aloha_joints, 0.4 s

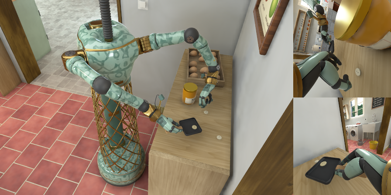R joints 92 -15 46 73 11 38 10, 462 181 65, 14 80 -58, 98 -17 0, 5, tips 13 27 104, 13 51 105, 5 38 52. L joints 126 43 -30 81 -119 57 5, 388 394 52, 40 13 -91, -33 94 -1, 21, tips 13 -16 91, 14 -62 91, 5 -37 62. Torso joints 729. Camera 973 -231 841, -67 31 -68, 42 91 0
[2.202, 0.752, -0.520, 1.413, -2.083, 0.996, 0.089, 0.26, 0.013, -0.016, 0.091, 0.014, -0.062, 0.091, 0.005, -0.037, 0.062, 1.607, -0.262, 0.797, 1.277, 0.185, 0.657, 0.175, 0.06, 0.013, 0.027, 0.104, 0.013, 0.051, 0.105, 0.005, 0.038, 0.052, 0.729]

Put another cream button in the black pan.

[1.830, 0.809, -0.320, 1.077, -2.124, 1.134, 0.060, 0.26, 0.013, -0.016, 0.091, 0.013, -0.063, 0.091, 0.005, -0.037, 0.062, 1.609, -0.257, 0.799, 1.285, 0.179, 0.662, 0.178, 0.00, 0.017, 0.055, 0.090, 0.018, 0.024, 0.091, 0.005, 0.038, 0.053, 0.729]
